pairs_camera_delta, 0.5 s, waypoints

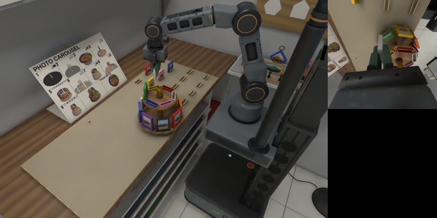R -36 -187 987, 0 72 70, 96 20 -21, 9. Base. Camera 770, -1 -72 -69

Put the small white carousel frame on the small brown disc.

position x=+66 y=+49 z=-104 rotation rx=-0.6 ry=-7.7 rz=-7.5 grip=-9 | base forward=+0 left=+0 turn_left=+0.0
